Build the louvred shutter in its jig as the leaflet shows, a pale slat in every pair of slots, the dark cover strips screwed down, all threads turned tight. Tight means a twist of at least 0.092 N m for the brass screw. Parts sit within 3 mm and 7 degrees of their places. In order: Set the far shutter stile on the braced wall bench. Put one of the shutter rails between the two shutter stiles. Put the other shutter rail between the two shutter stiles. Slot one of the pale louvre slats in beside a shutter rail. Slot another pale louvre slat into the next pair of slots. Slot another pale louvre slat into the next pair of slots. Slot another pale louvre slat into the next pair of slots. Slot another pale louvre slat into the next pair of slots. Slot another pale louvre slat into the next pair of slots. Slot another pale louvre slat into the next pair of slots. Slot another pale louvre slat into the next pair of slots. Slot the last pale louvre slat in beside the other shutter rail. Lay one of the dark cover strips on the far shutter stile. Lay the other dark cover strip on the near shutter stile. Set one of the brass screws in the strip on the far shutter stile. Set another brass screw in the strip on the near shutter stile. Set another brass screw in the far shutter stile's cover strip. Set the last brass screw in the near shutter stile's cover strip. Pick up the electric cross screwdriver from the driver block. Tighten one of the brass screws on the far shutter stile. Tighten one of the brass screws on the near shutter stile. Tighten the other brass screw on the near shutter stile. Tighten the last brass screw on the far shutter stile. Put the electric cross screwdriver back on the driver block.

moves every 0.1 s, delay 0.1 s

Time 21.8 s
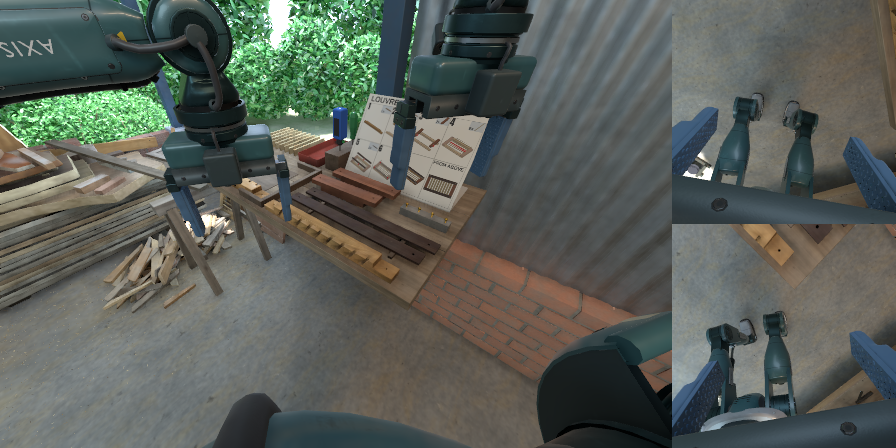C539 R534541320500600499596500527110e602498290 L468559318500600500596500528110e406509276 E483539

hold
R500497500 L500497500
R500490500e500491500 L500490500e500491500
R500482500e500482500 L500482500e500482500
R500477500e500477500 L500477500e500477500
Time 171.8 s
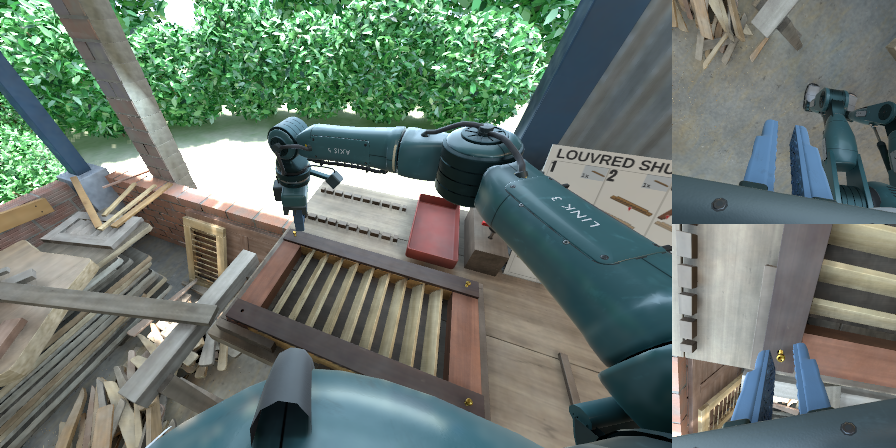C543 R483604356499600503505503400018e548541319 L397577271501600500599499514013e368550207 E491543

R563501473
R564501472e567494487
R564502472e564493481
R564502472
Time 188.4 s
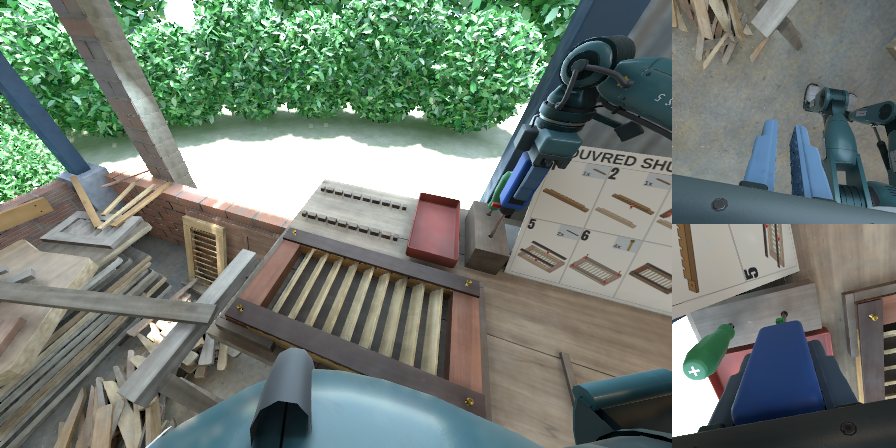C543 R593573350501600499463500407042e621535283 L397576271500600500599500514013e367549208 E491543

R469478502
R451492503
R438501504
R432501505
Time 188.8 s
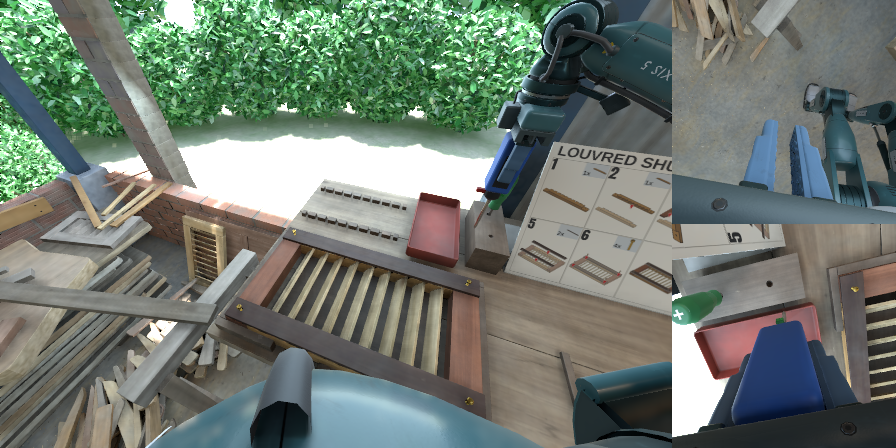C543 R578566351501600499463500407042e617530289 L397576271500600500599500514013e367549208 E491543

R429500505
R428501505e462491531
R428501505
R429500505
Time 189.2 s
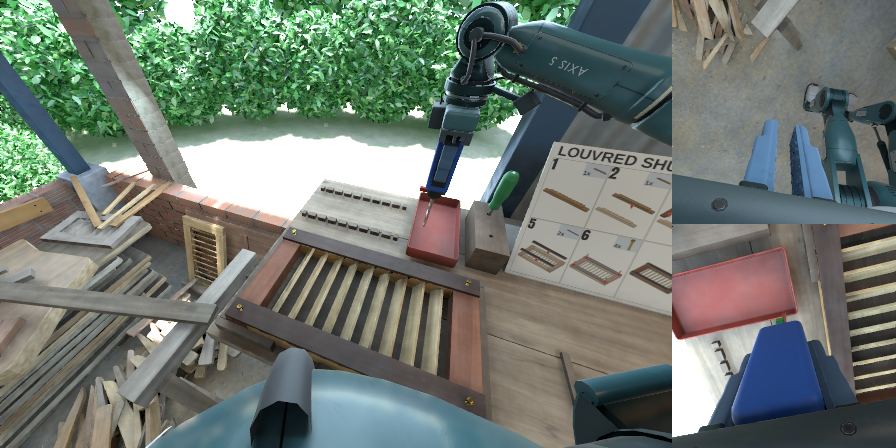C543 R549567354501600499463500407042e603528302 L397576271500600500599500514013e367549208 E491543

R429500505
R429501505
R429501504
R429501504
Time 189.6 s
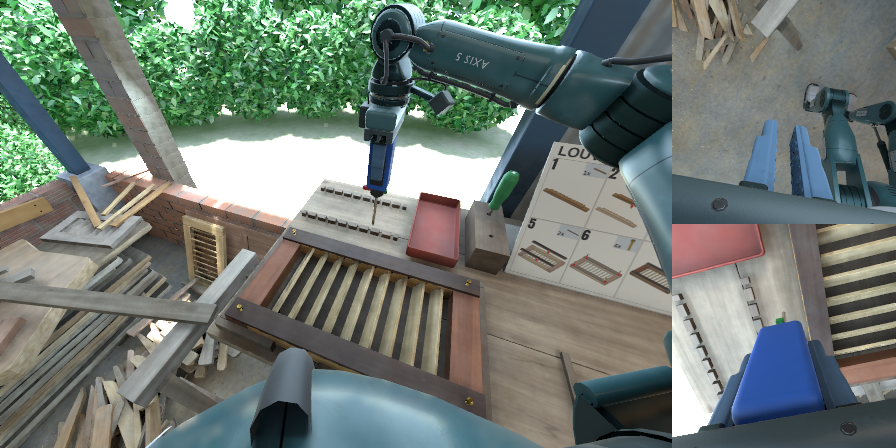C543 R519567356501600499463500407042e582525313 L397576271500600500599500514013e367549208 E491543

R430501505
R430502505
R435509505500501500500
R442516504
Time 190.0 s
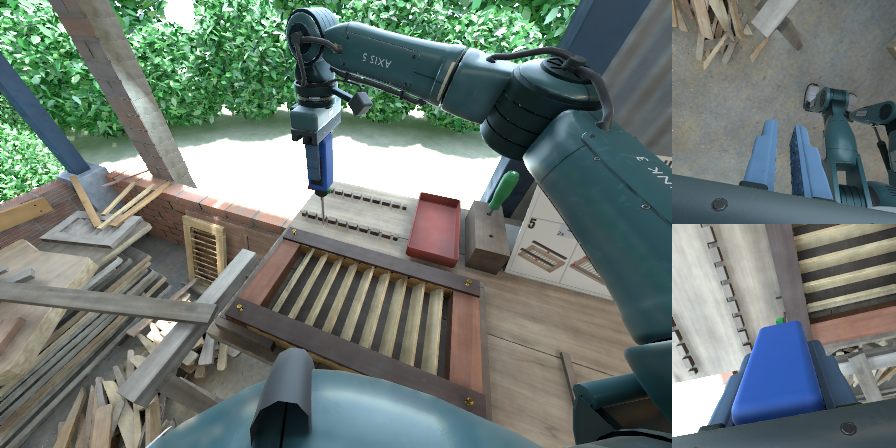C543 R490568358501600499463500407042e555525317 L397576271500600500599500514013e367549208 E491543

R460513503
R478505502
R493499502501500501500
hold
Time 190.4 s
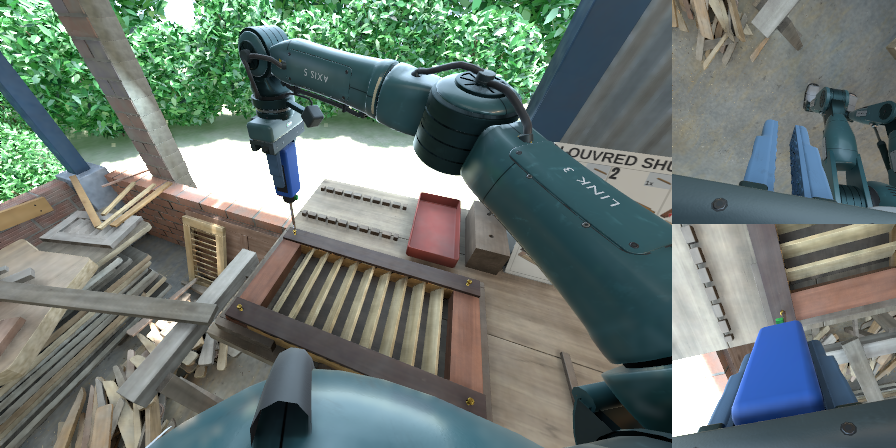C543 R475573359501600499462500408042e534527315 L397576271500600500599500514013e367549208 E491543

hold
hold
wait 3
R501498501
hold
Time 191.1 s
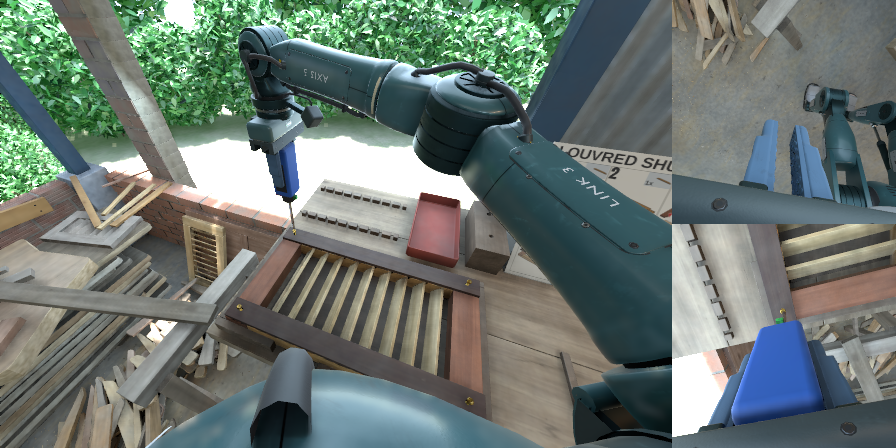C543 R475573360500600500462500408042e534527315 L397576271500600500599500514013e367549208 E491543

hold
hold
R500502500
R499507501
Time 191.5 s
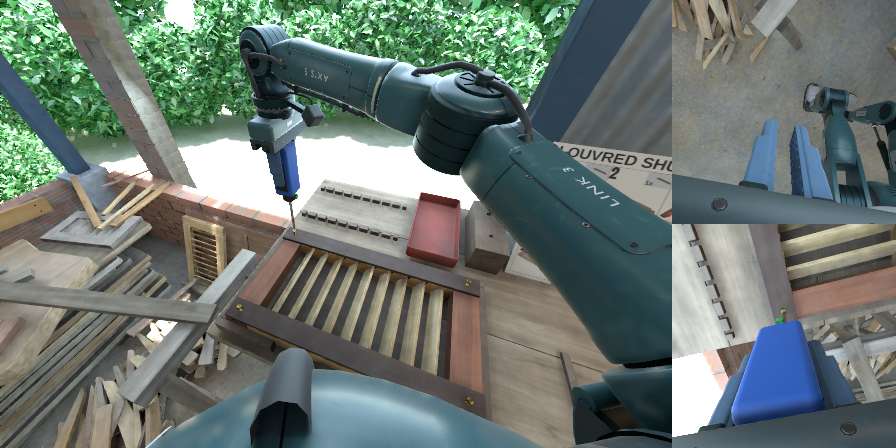C543 R476572360500600500462500408042e534527315 L397576271500600500599500514013e367549208 E491543

R499511501
R499509500
R500508500
R500510500
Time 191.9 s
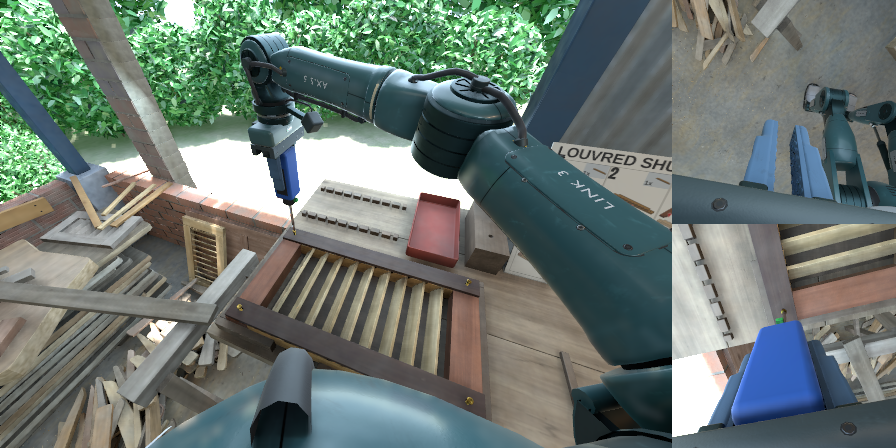C543 R475575360500600500462500407042e534529315 L397576271500600500599500514013e367549208 E491543

R500512501
R500513501
R500514501
hold
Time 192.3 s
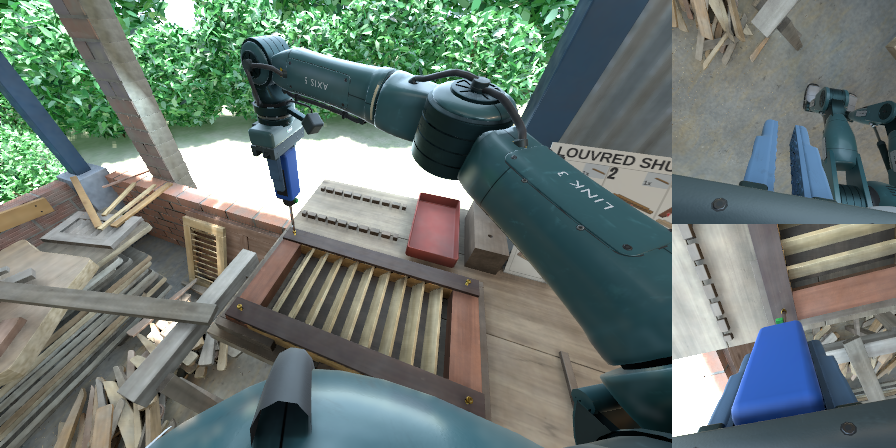C543 R475575360500600500462500407042e534529316 L397576271500600500599500514013e367549208 E491543

hold
R500514501
hold
hold
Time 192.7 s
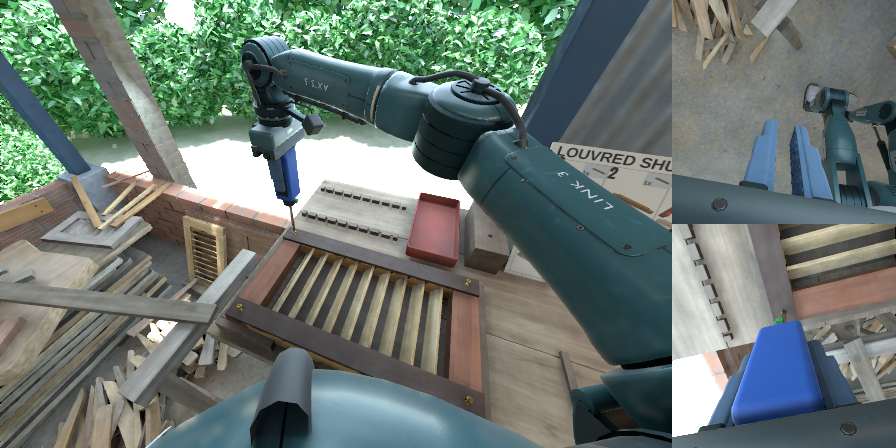C543 R475576360500600500462500407042e534529316 L397576271500600500599500514013e367549208 E491543

R500513501
R500514501
hold
hold
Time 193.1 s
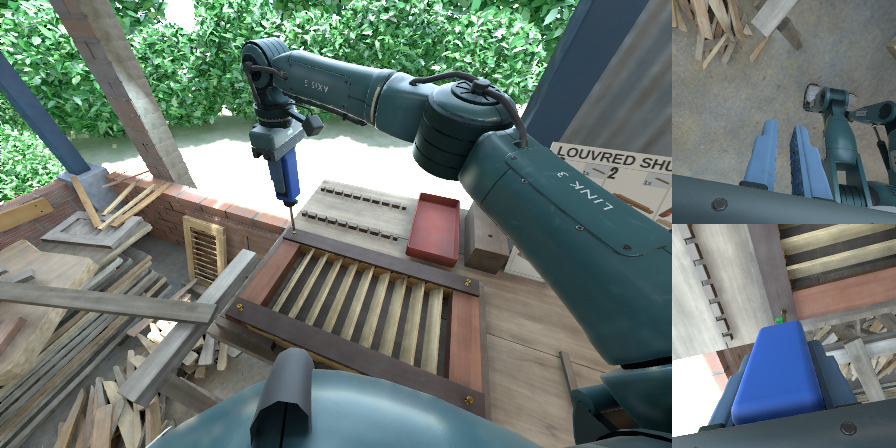C543 R475576360500600500462500407042e534529316 L397576271500600500599500514013e367549208 E491543

R500513501
R500514501
hold
hold
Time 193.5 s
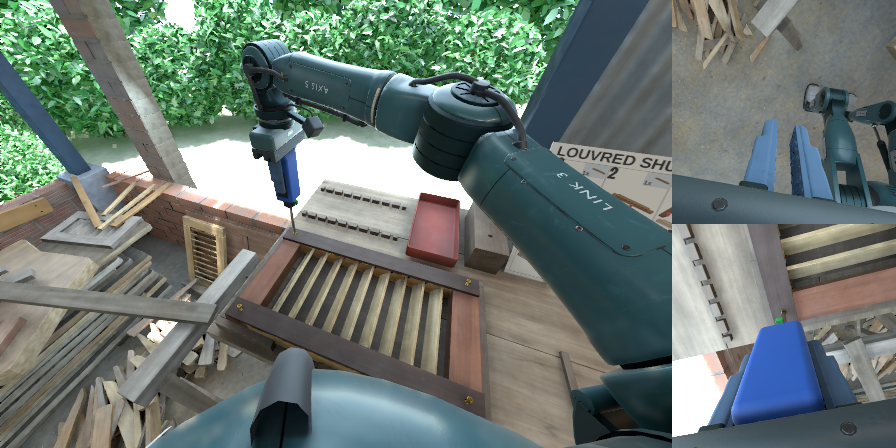C543 R475577360500600500462500407042e534529316 L397576271500600500599500514013e367549208 E491543

R500514501
hold
hold
R500513501
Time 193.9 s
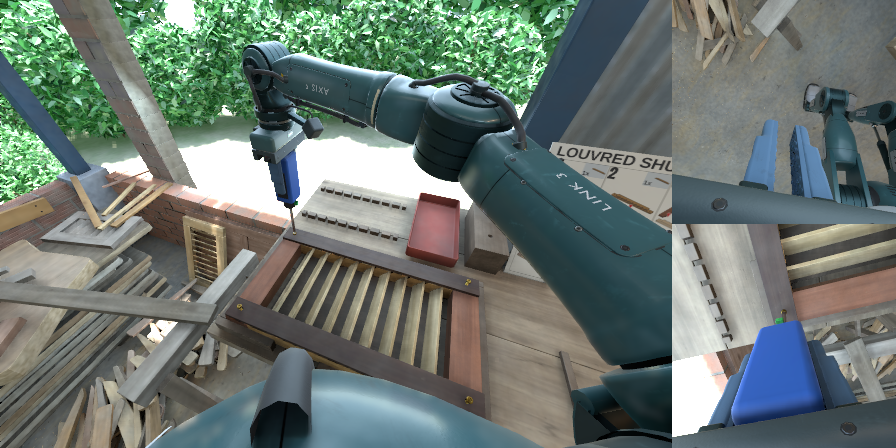C543 R475577360500600500462500407042e534530316 L397576271500600500599500514013e367549208 E491543

R500514501
hold
hold
R500514501
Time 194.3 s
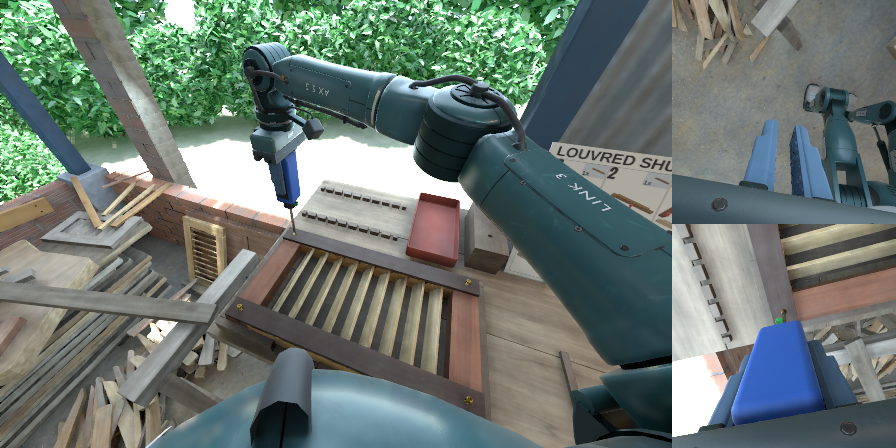C543 R475578360500600500462500407042e534530316 L397576271500600500599500514013e367549208 E491543

R500513501
hold
hold
R500514501
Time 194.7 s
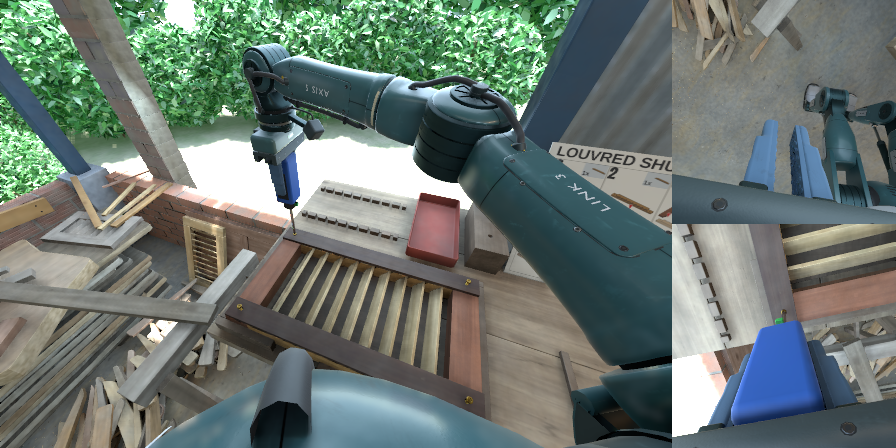C543 R475578360500600500464500407042e534530316 L397576271500600500599500514013e367549208 E491543

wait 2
R500512501500499500500
R500511501500497500500
R500508501500497500500
R500504501
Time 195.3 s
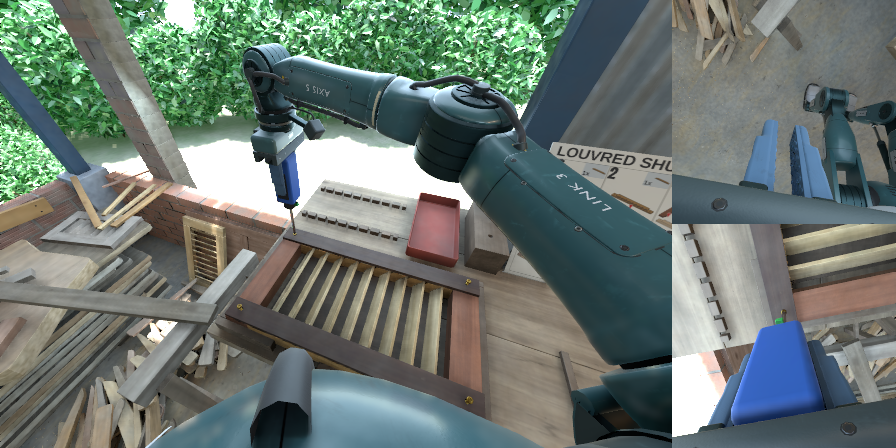C543 R475578360500600500465500406042e535530316 L397576271500600500599500514013e367549208 E491543

R500499501
R500494501
R500486501
R500481500
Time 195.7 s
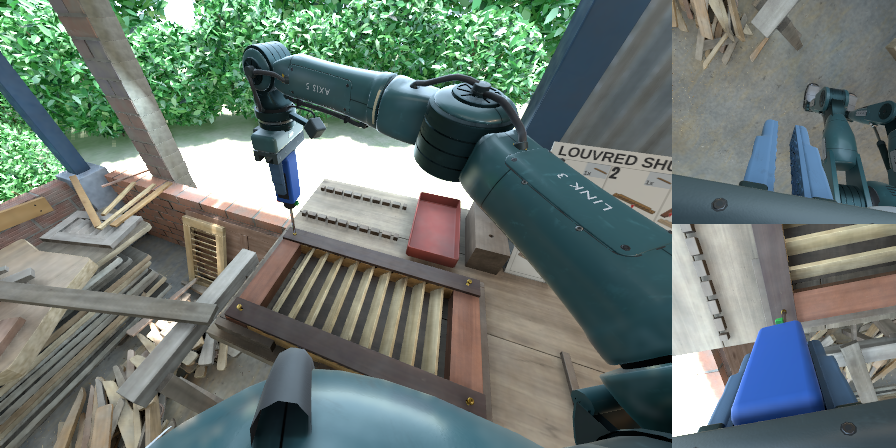C543 R475577360500600499467499406042e535530315 L397576271501600500599500514013e367549208 E491543

R500487499
hold
hold
hold
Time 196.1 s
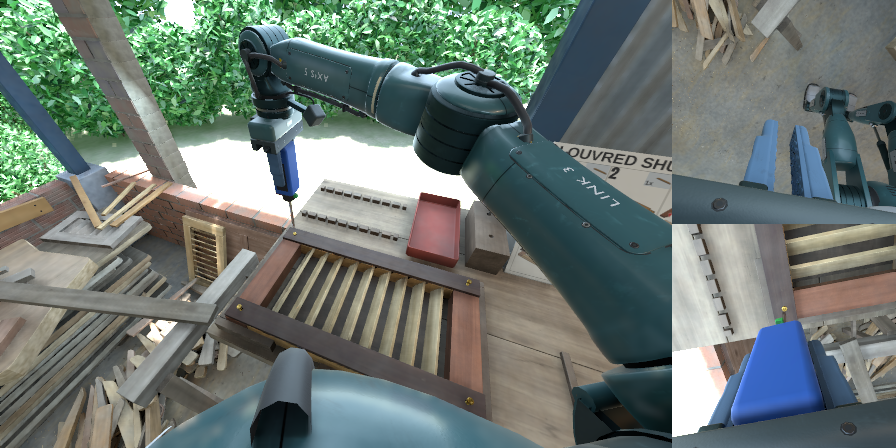C543 R475572360500600500467500406042e534527315 L397576271500600500599500514013e367549208 E491543

hold
hold
hold
R499500499
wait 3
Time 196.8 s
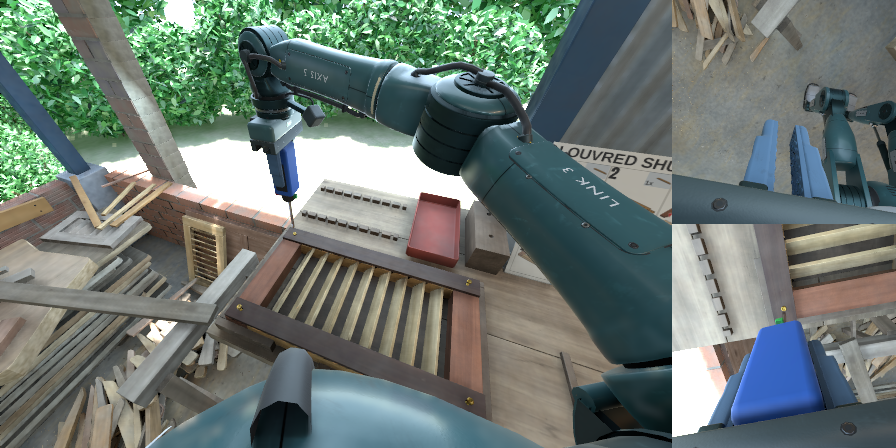C543 R475573360500600500467500406042e534527315 L397576271500600500599500514013e367549208 E491543

R499498496
R496498489
R490496474
R484495458499500500500
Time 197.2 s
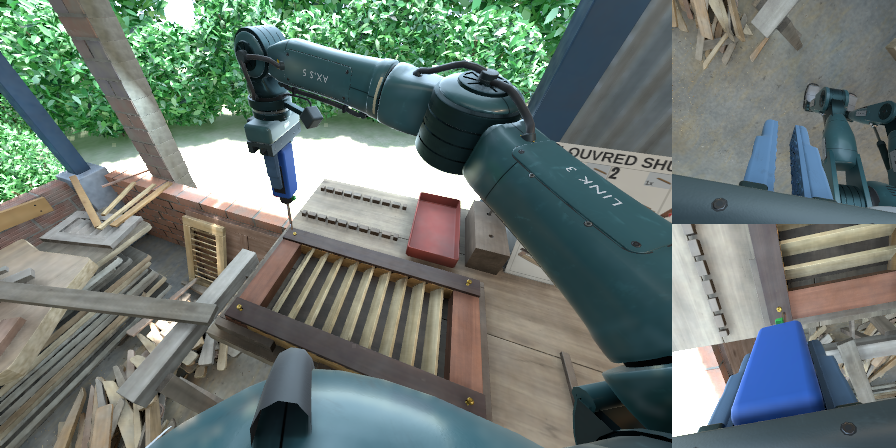C543 R473572355500600500467500406042e536527315 L397576271500600500599500514013e367549208 E491543

R479494445
R477494440
R476493437
R476495437
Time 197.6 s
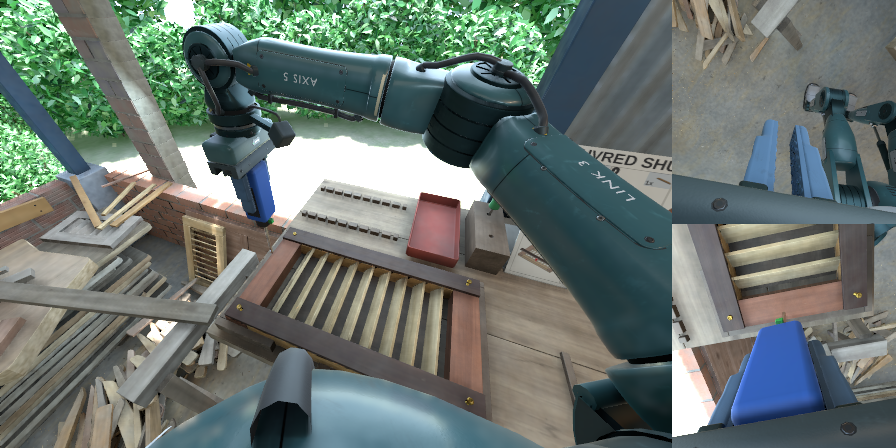C543 R465570335500600500467500406042e537525315 L397576271501600500599500514013e367549208 E491543

R478503441
R481510449499500500500
R487508466
R493503481
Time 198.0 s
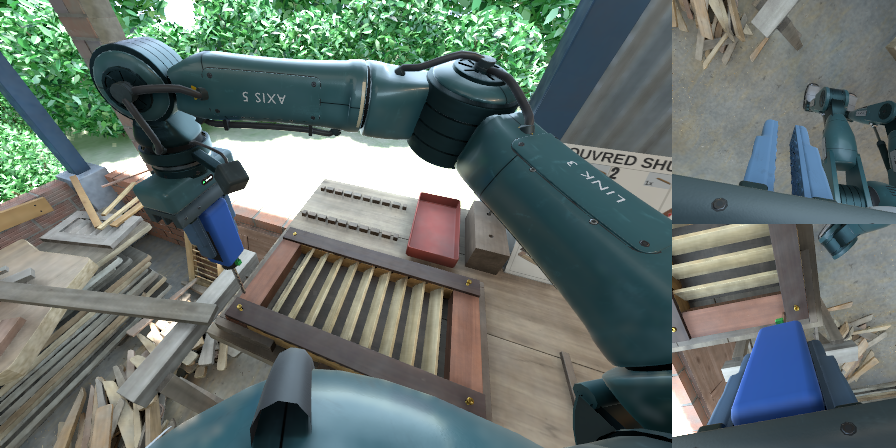C543 R456572312500600499467499406042e531524313 L397576271501600500599500514013e367549208 E491543

R497499493
hold
hold
R500499500
hold
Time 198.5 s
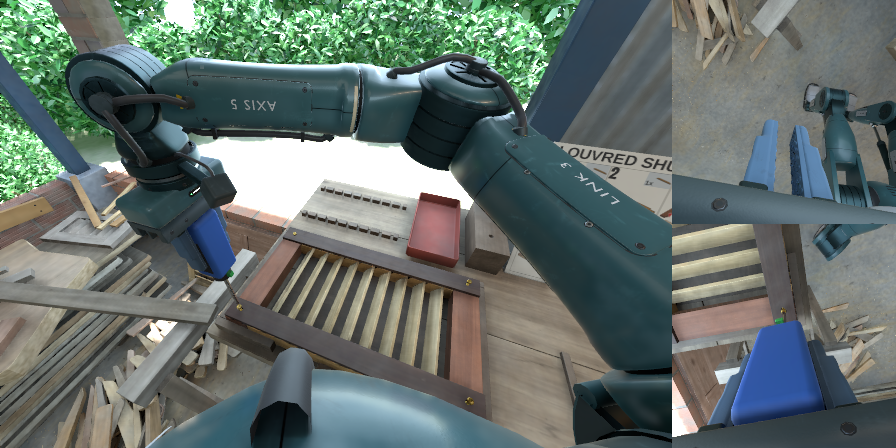C543 R455573309500600499467499406042e529524313 L397576271500600500599500514013e367549208 E491543

hold
R500502500
R499507499501500500500
R499510499
R500509499
R500507499
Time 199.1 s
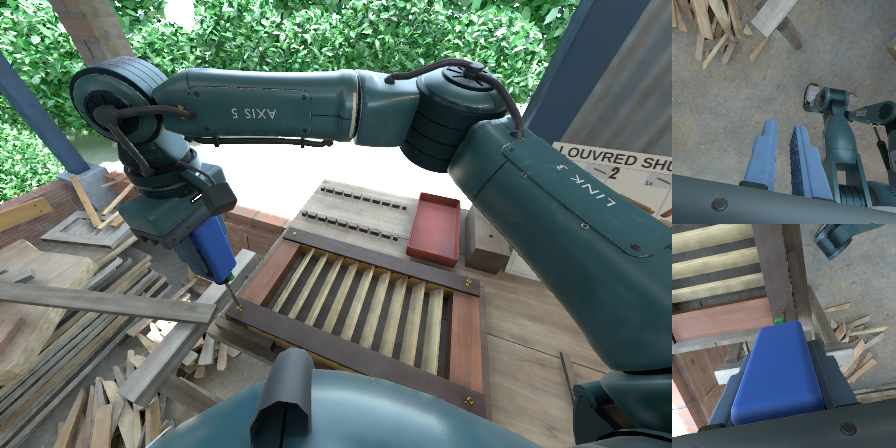C543 R455575309500600500467500406042e529525313 L397576271500600500599500514013e367549208 E491543

R500509500
R500511500
hold
R500512500
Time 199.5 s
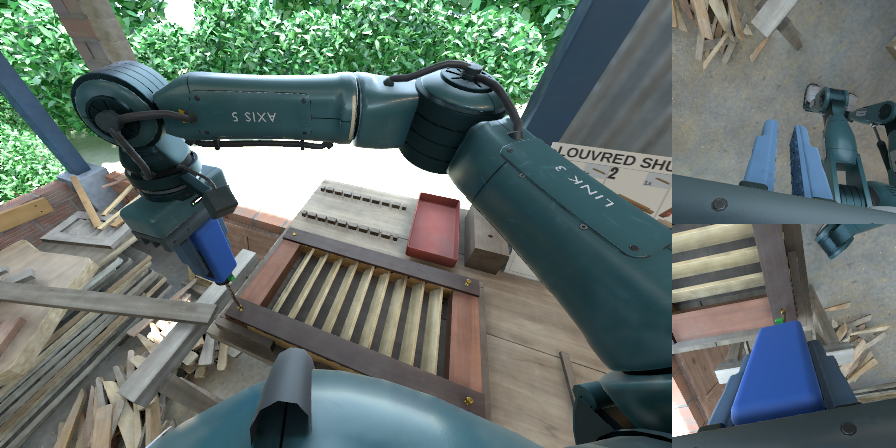C543 R455575309500600500467500406042e529525313 L397576271500600500599500514013e367549208 E491543

hold
hold
R500512500
hold
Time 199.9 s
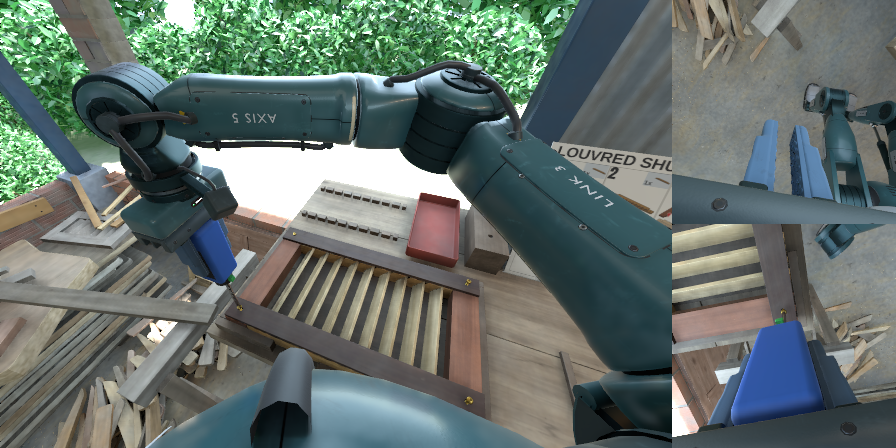C543 R455576309500600500467500406042e529526313 L397576271500600500599500514013e367549208 E491543

hold
R500511501
R500511500
R500511500
